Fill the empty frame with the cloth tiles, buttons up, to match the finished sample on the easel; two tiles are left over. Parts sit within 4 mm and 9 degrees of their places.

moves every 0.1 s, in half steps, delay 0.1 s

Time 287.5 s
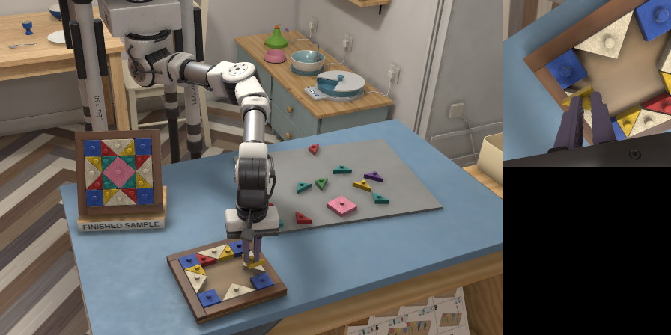C533 R503716490500600501401500488011e498649579

R500510500
R500506500
hold
hold
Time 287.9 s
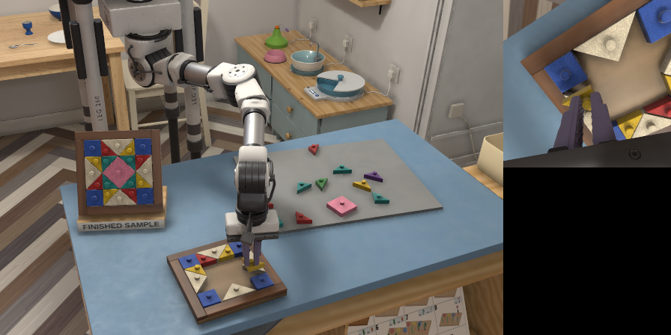C533 R503718489500600501401500489011e498650579

R499512498
R496522498
R496524498
R500518500
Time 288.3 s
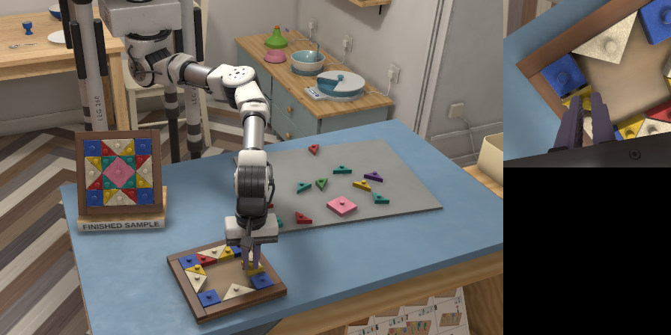C533 R502721489500600501401500489011e498652579

R506514500
R508512501
R506510500
R503506500500500500510
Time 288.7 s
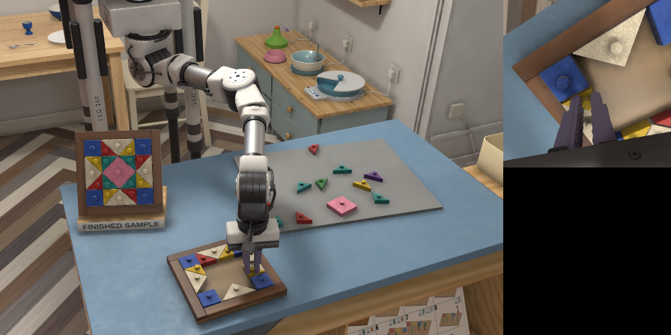C533 R504724489500600501401500488011e498654579

R502502499500500500509
hold
R500502500
hold
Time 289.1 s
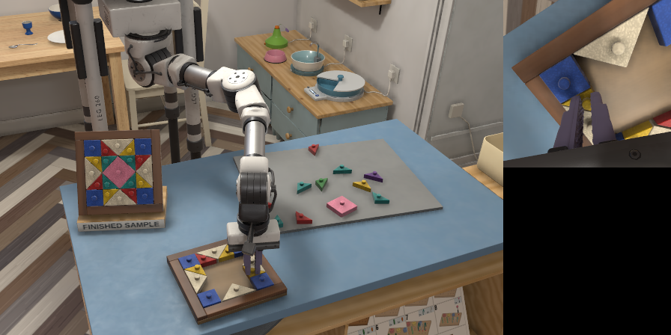C533 R504724489500600501401500488014e498654578

hold
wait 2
R500482500
R503462503
R511456517
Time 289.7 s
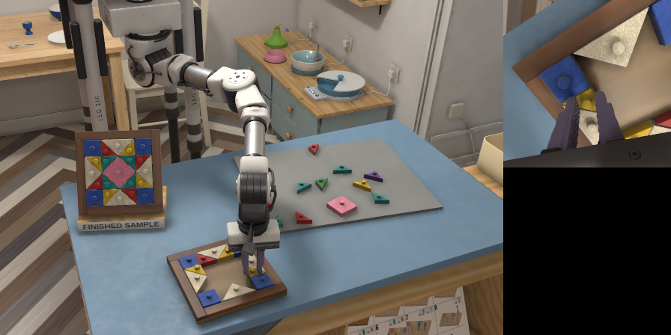C533 R504723489500600501401500489020e498653579

R521464534
R536476558
R550484581
R559490594
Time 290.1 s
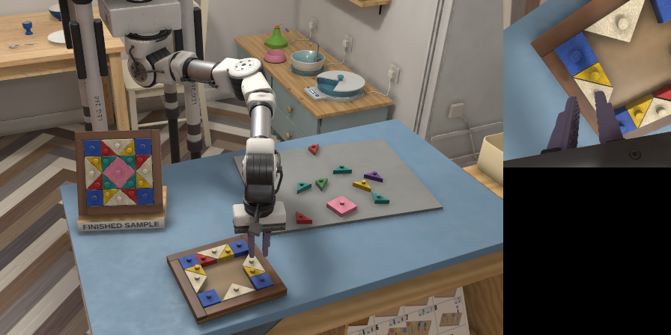C533 R510715499500600500401500489020e506646591

R564494601
R565496602
R564498601
R560500596
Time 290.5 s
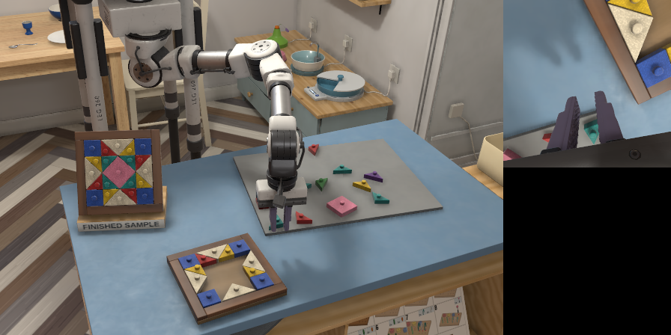C533 R524713521500600500401500489020e515643613

R555504590
R546514574
R534524553
R517526530
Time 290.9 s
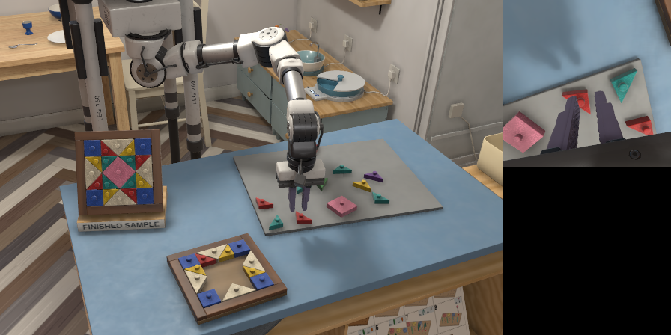C533 R534715537500600500401500489020e518642625

R509524514
R504514505500500500500
hold
hold
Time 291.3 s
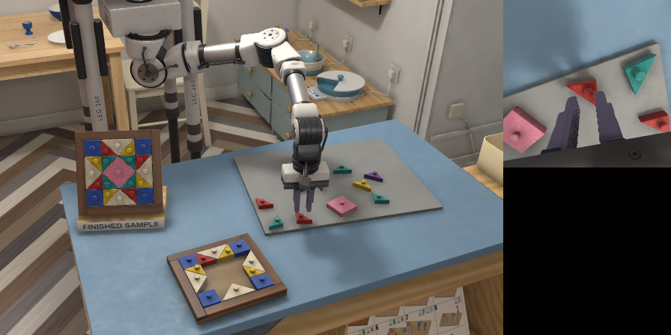C533 R537719541500600500401500489020e519644628

R497514497
R497526497
R497526497
R499516498
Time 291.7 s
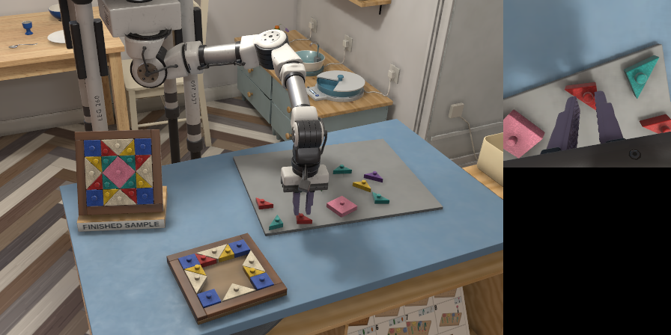C533 R536722541500600500401500489020e519646628

R500508500
hold
hold
R500500500500500500480
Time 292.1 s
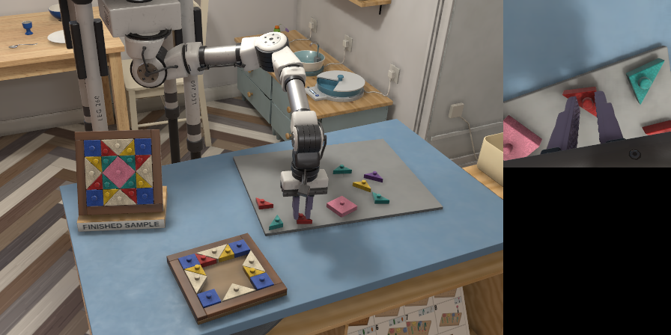C533 R536724541500600500401500489020e519647628

hold
hold
hold
hold
hold
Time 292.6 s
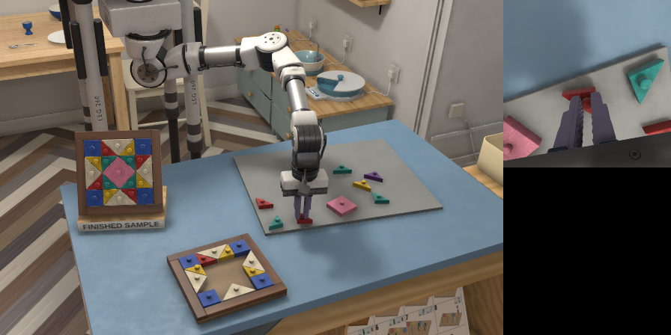C533 R536724541500600500401500489011e519647628

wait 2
R499478498
R495456494
R480450480500508500500
R461458463500518500500
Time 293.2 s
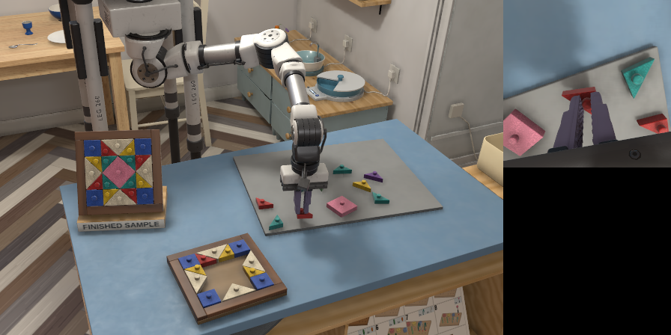C533 R535718540500600500401500489011e519644628

R449472449500538500500
R440486441500554500500
R437494438501562502500
R439494439500564500500
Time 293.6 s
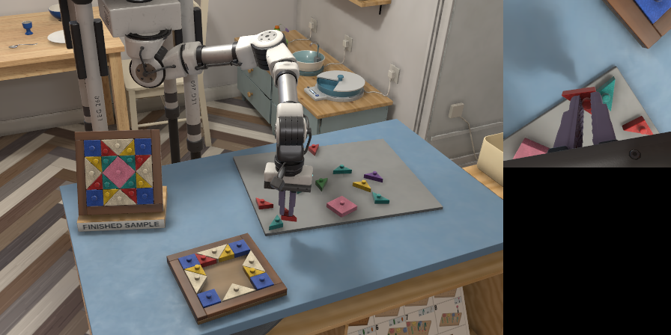C533 R523713528500600500402500521011e517642619

R440492441500564500500
R440492441500564500500
R440490441500564500500
R440492441498562501500
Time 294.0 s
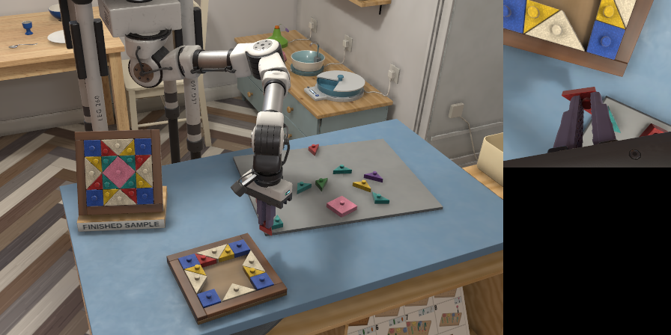C533 R509711514500600500428500569011e512644604

R441502442498552501500
R446516449500538500500
R465524464500520500500
R483526483
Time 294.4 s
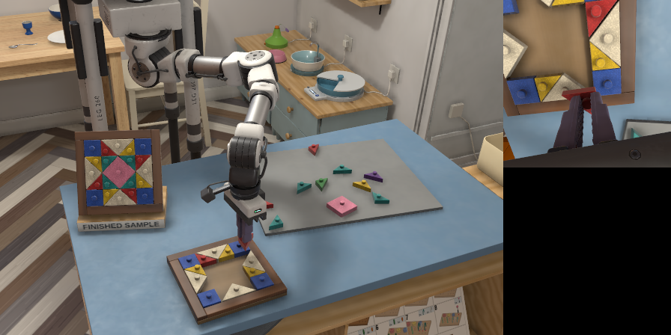C533 R498713504500600500451500587011e508647594

R495522497500502500500
R500514500
R500510500
R500506500
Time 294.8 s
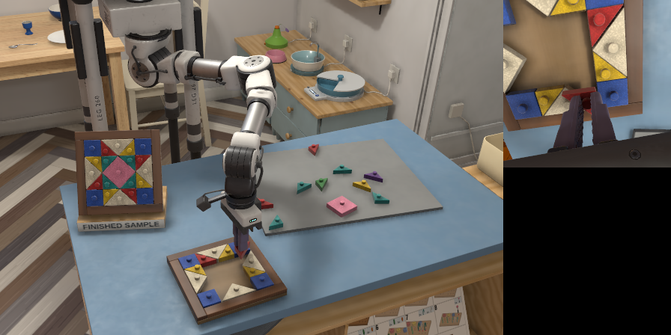C533 R497717502500600500452500588011e507649592

hold
hold
R500512500
R497522500
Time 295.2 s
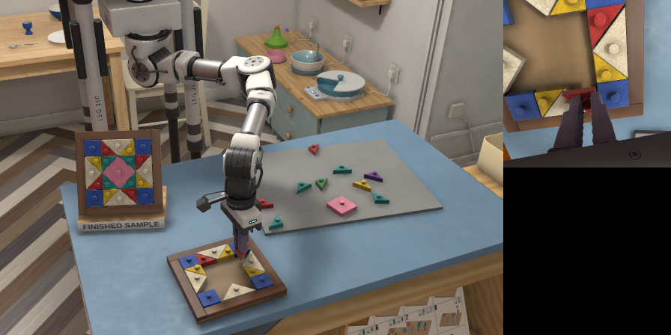C533 R497718502500600500452500588011e507650592

R497522500
R500518500
R503514503
R504512505
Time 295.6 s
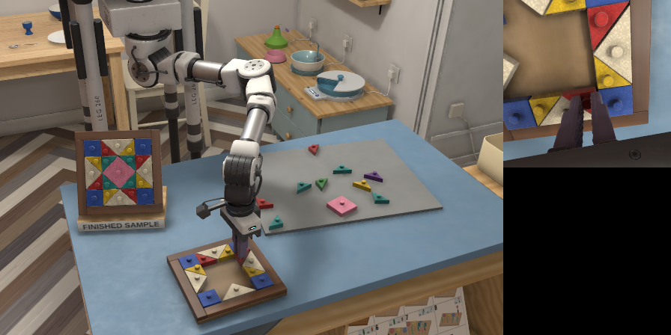C533 R497722503500600500452500588011e507652591

R504510505
R501506502500498500510
R500504500500498500509
hold
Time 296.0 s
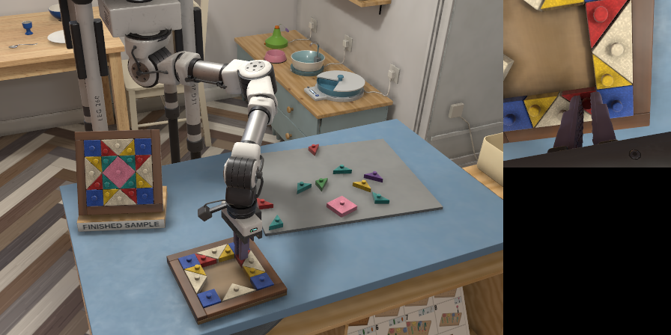C533 R497724503500600500451500587011e508653592

hold
hold
R500500500
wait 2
R500496500
R501480502
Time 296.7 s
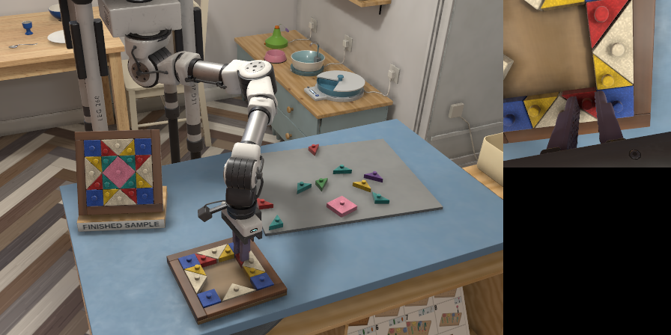C533 R497724503500600500451500587020e508653592

R508462506
R524458522
R543466539
R570478561
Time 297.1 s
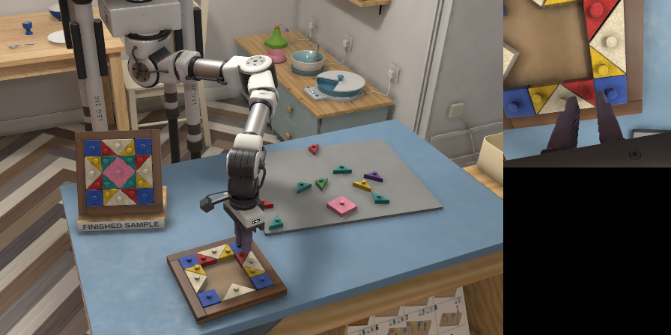C533 R500718505500600500451500587020e509649595

R587486576
R595492585
R596496586500498500500
R596498586
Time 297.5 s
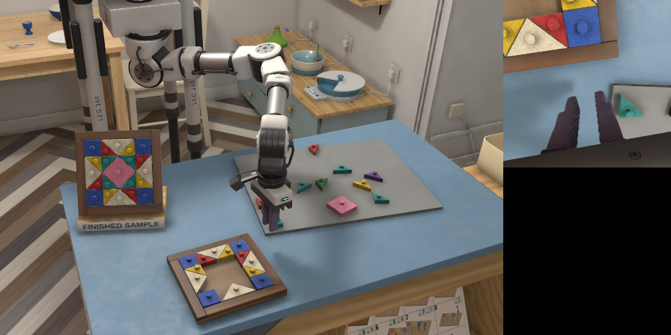C533 R517714521500600500451500587020e516647611

R596498586
R597498588
R597498588501498502500
R596498586
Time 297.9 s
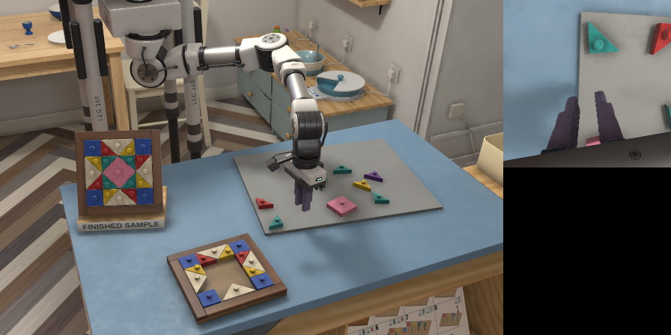C533 R539714540500600500450500587020e519647628

R596498586500498500500
R596500586
R596500586502498499500
R595502585
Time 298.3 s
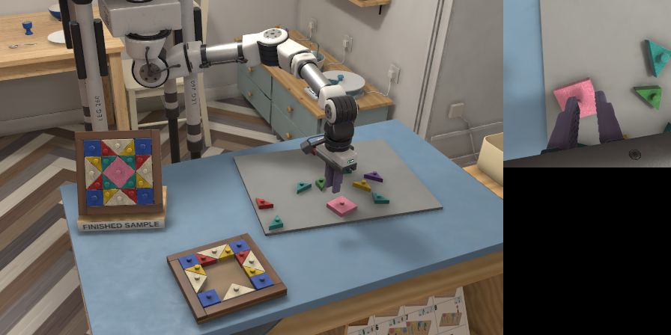C533 R560713559500600500449500586020e520648640

R590506579
R575514568
R558522550
R536524530
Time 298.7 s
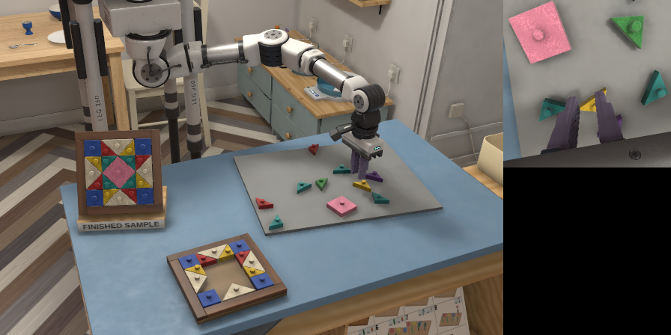C533 R580715577500600500449500586020e521652645

R517524514
R505514506
R501504502
hold
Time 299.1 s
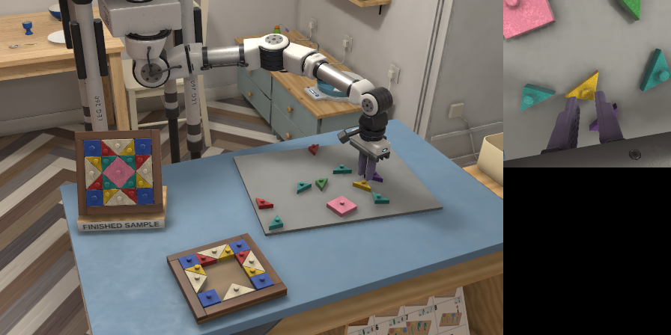C533 R584719580500600500449500586020e521654645

hold
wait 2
R497514497
R496526495
R496526498
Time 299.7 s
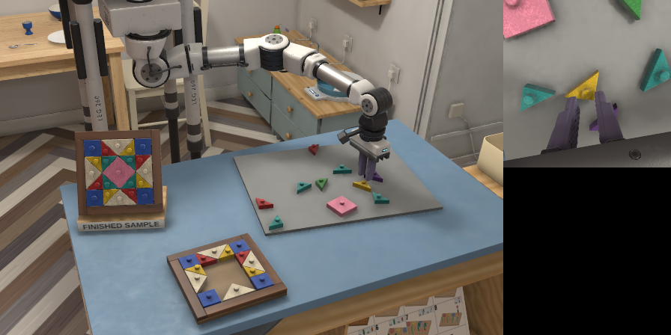C533 R584720580500600500449500586020e521654645

R500516500
R500508500
hold
hold
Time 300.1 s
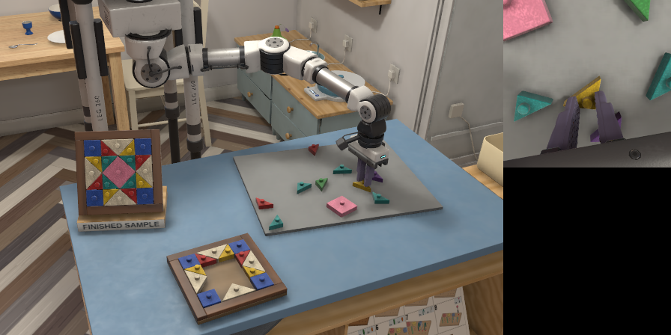C533 R583724580500600500449500586020e521656645

R501500502500500500480
hold
hold
hold
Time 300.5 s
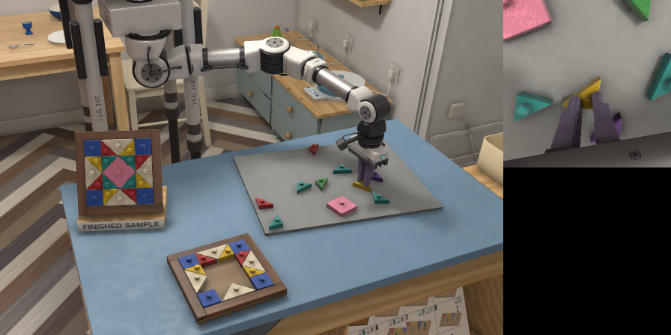C533 R583724580500600500449500586011e521656645

hold
hold
R499480498
R495460494
R480454480500498500500
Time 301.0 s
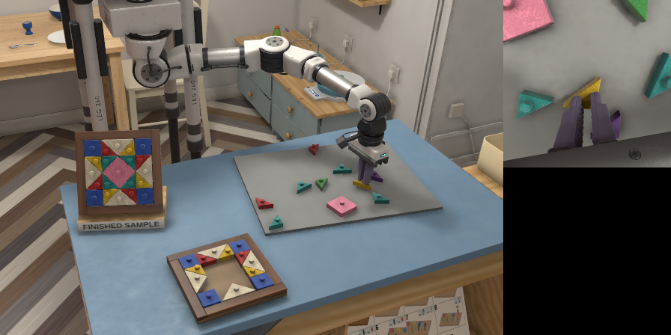C533 R583722580500600500449500586011e521655645

R463460463500494500500
R443472438500486500500
R427482420500476500500
R418490409500462500500
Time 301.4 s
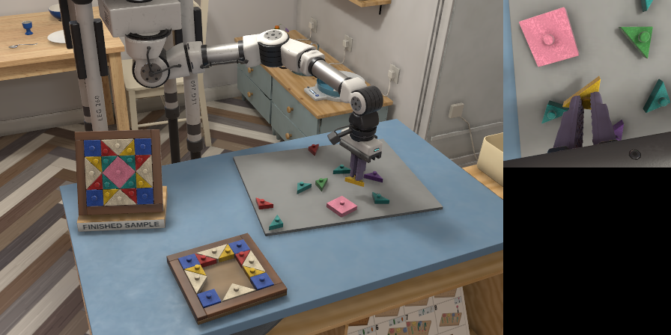C533 R571714567501600500440500580011e520649642

R414496407498452501500
R413498406498446501500
R413498406500442500500
R413500406500440500500
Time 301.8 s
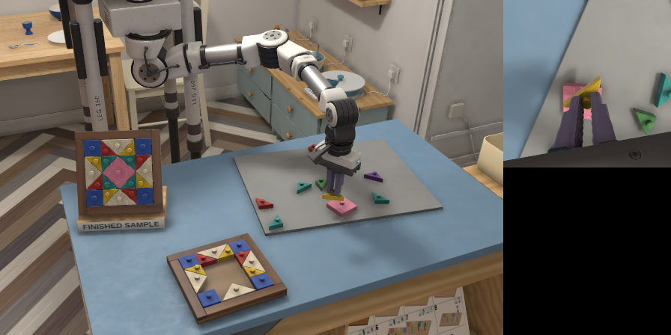C533 R555713549500600500417500555011e520647634

R413500406500440500500
R414498407500440500500
R414498407499442498500
R414500407499442498500
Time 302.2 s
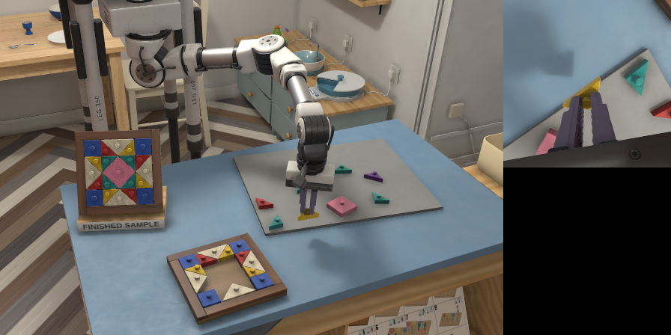C533 R536713529500600501401500513011e517645618

R413500406499440498500
R415498405500440500500
R413498406498442501500
R414500407499442498500
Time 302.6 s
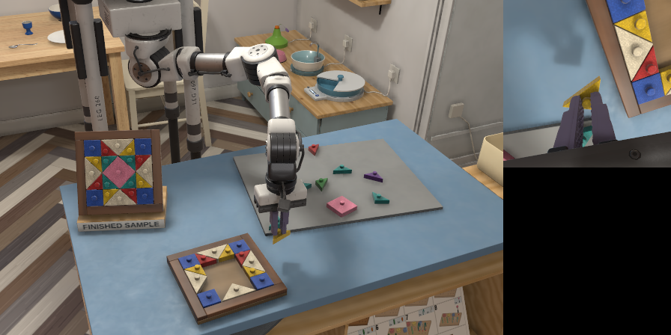C533 R517712508499600501405500469011e511644600

R414502407499444498500
R416502409499454498500
R422504414499466498500
R434506428499480498500
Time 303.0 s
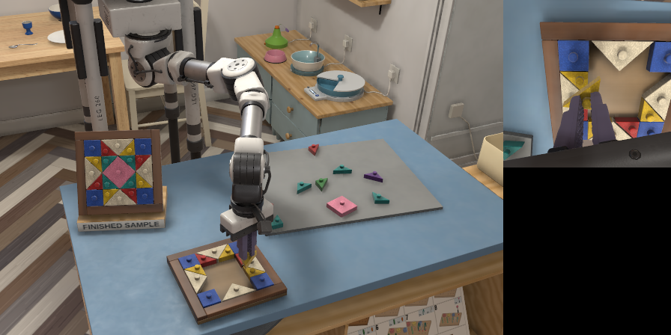C533 R498713488500600501423500436011e498646580

R447508443499490498500
R465510461
R481512477
R492514491498500501500
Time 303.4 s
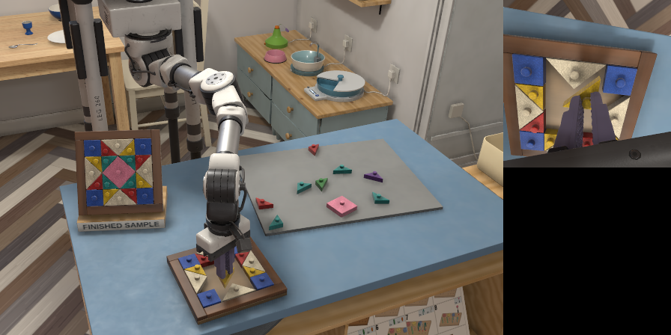C533 R488715477500600501428501431011e485650568

R499514498
R500510500
R500506500
hold
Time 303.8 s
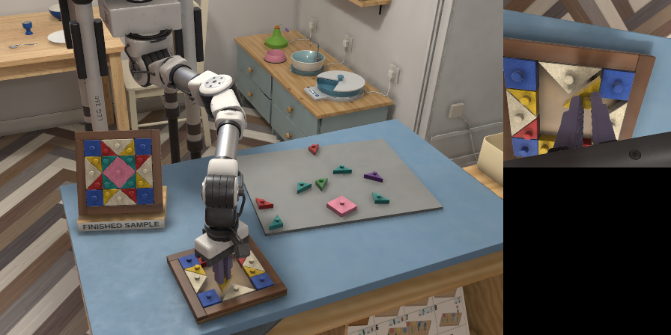C533 R487717476500600500428500431011e484652567

hold
hold
R497510500
R496520498
R497522500
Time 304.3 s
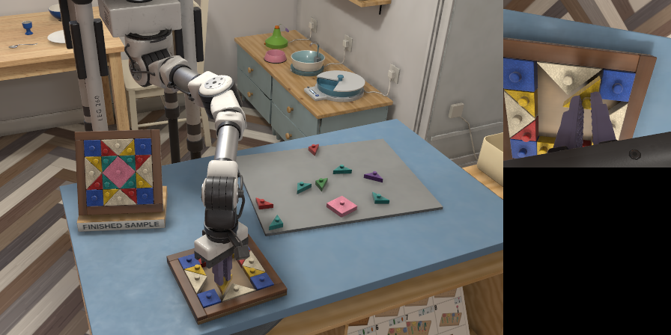C533 R487719476500600500428500431011e484652567

R500518500
R500516494
R499514490
R499510493
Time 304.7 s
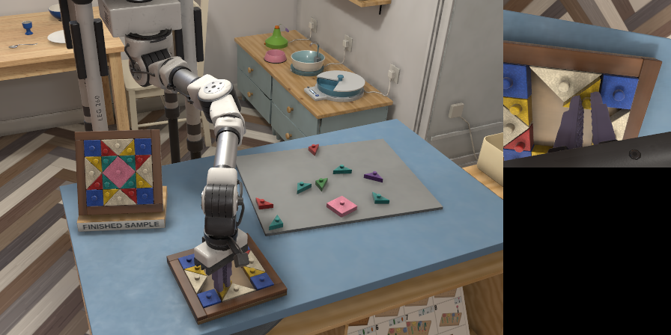C533 R487723475500600500428500431011e484655566

R500506497500500500510
R503502500500500500509
hold
hold
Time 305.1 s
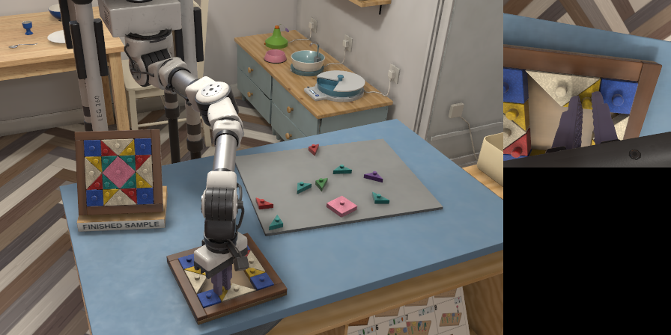C533 R487724475500600500428500431020e482656565

hold
hold
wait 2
R500482503
R503464510
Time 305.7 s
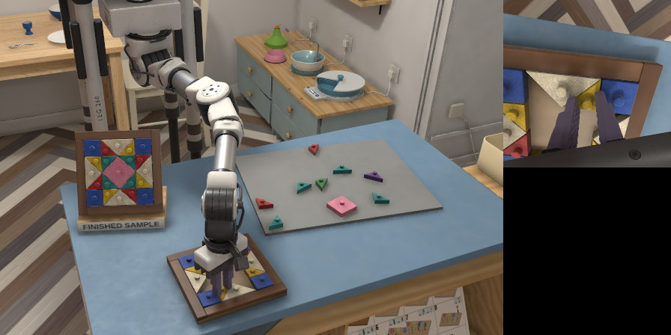C533 R487724475500600500428500431020e482656565

R513460531
R522466554
R538476583
R546486605
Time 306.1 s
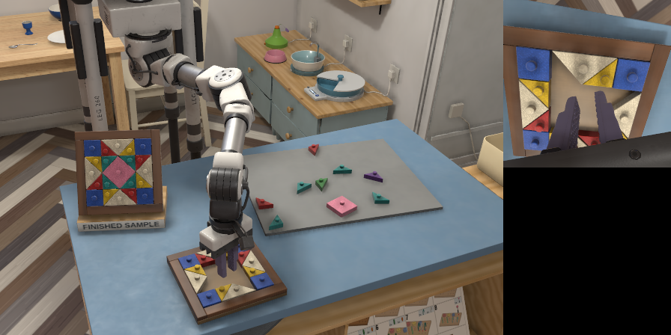C533 R491716484500600500428500431020e490650572

R548492616
R548494616501502502500
R549496618
R549498618501502502500
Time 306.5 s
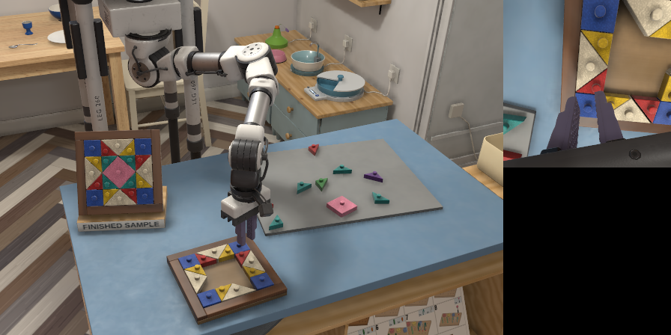C533 R501714508500600499427500431020e507642595

R549498618501502502500e534470612
R549500618501502502500e526474612
R551500619501504502500
R549500618
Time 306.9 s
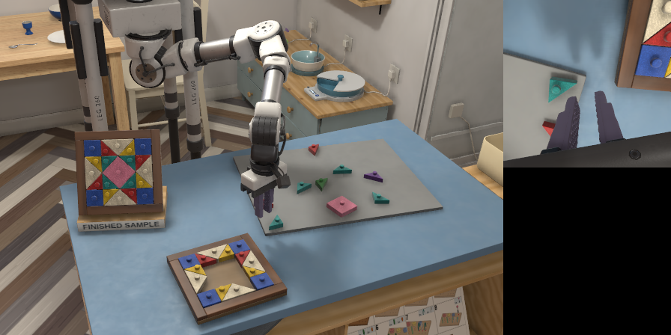C533 R512714534500600499426500432020e515636619

R549498618
R551498617501502502500
R550498615e497516615
R548500616501502502500e493528613
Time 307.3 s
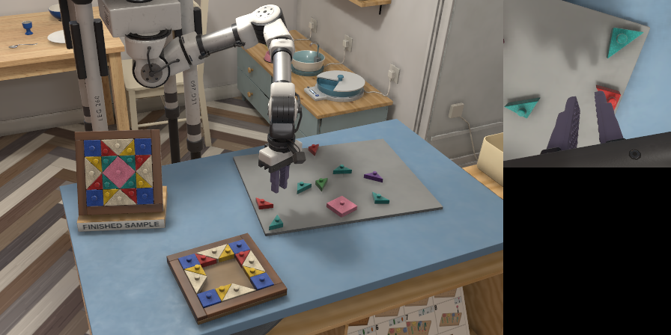C533 R523713559500600500425500434020e516633644

R549500618e481514608
R551498617502504499500e471502600
R550498615
R548500616501502502500
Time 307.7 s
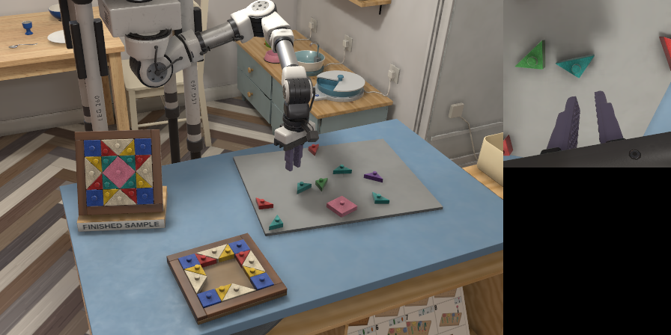C533 R536713588500600500423500436020e511636673

R551502617501502502500
R550504615
R547506612
R543510605
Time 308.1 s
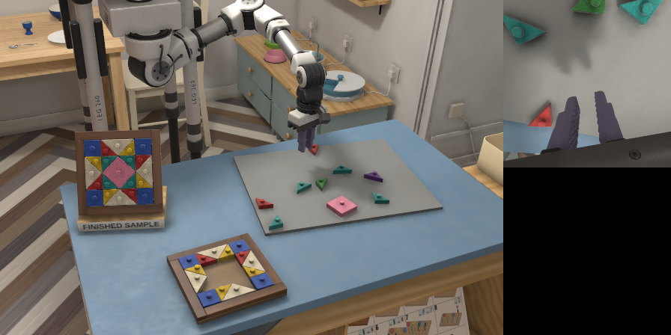C533 R546714613500600500423500436020e502638690

R538516588500502500500
R530520566
R519522541
R510520521
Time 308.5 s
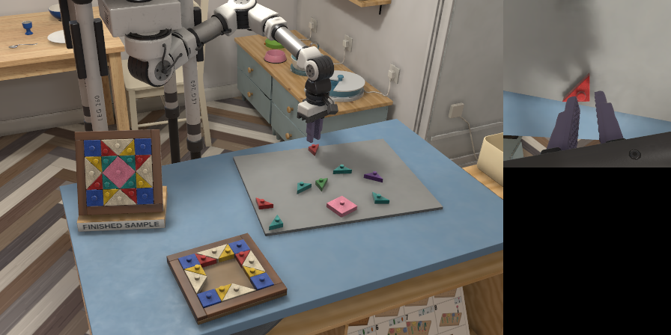C533 R553718628500600500422500437020e497641697

R504512507
R501504502
hold
R500500500
R500502500
R499512498
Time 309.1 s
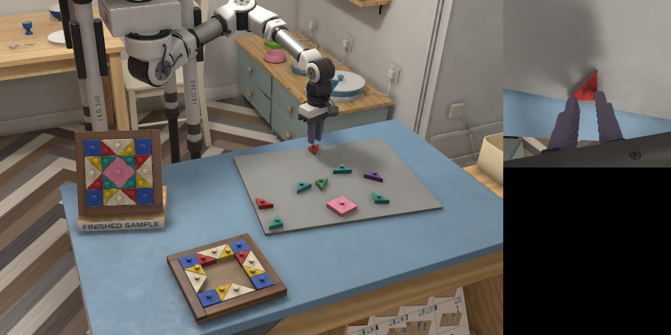C533 R553719629500600500422500437020e497641697

R497524497
R497524497
R499516498
R500508500
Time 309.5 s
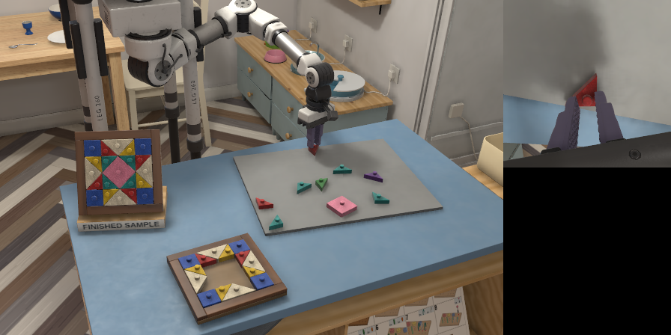C533 R553723629500600500422500437020e497643697

hold
hold
R500500500500500500480
hold
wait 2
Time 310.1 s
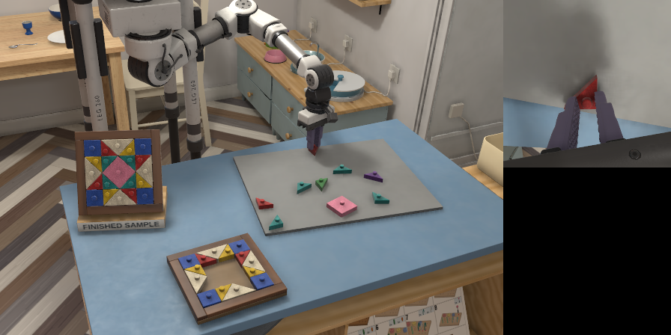C533 R553724629500600500422500437020e498644697

hold
hold
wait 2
R499480498
R496460493
